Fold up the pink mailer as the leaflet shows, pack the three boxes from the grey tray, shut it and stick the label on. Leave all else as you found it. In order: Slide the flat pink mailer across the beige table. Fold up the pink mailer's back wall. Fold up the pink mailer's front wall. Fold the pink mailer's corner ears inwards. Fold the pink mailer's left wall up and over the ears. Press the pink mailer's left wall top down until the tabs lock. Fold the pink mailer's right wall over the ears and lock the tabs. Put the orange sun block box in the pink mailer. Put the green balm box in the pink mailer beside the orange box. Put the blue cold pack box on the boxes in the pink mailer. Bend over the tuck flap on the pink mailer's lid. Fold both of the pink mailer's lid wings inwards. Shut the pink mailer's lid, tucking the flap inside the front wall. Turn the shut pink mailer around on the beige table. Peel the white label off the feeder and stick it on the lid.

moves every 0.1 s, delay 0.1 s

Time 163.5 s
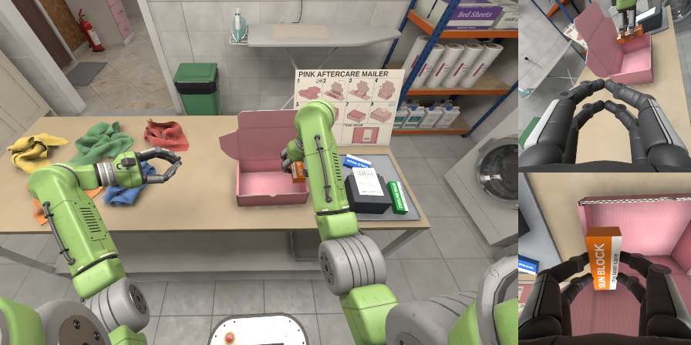C551 R526638369500596527400501495034t518475646i518525646m482525646r482475646e541607283 L440618355577535553530554421000t518506646i518493646m482494645r482507646e437613261 E497552

R446502498 Lm500504499
R453511498500499501500
R466525499
R481536499
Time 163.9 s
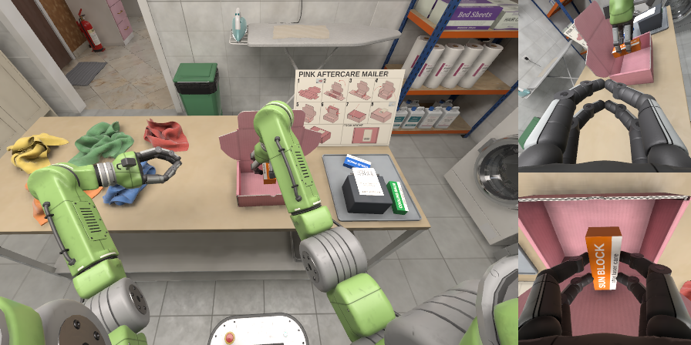C551 R505641369499596527400501493034t518475646i518525646m482525646r482475646e534607285 L440618355577535553530554421000t518506646i518493646m482494646r482507646e437613261 E497552

R493540499
R500536499
R502529498
R502518498
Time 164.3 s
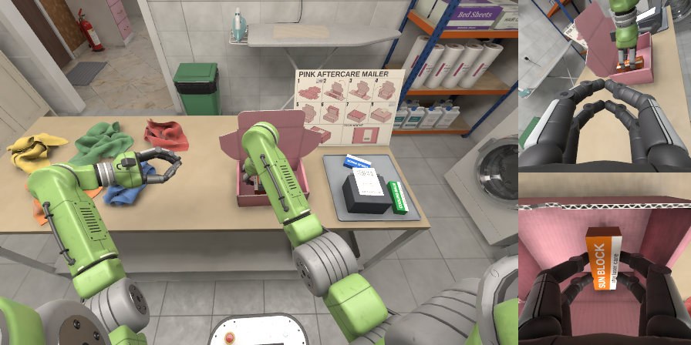C551 R501656369499596527400501493034t518475646i518525646m482525646r482475646e533612283 L440618355577535553530554421000t518506646i518493646m482494646r482507646e437613261 E497552

hold
hold
hold
hold
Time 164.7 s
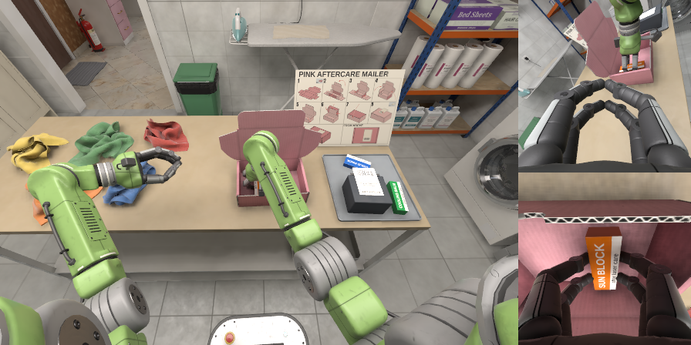C551 R501660369498596527400500493034t518475646i518525646m482525646r482475646e534615282 L440618355578535553530554421000t518506646i518493646m482494646r482507646e437613261 E497552

R502500499
R503500499
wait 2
Lm500503498
hold
Rt500510498i500485496m500486496r500515496
Rt500504499i500494499m500494499r500506499 Lm500503499
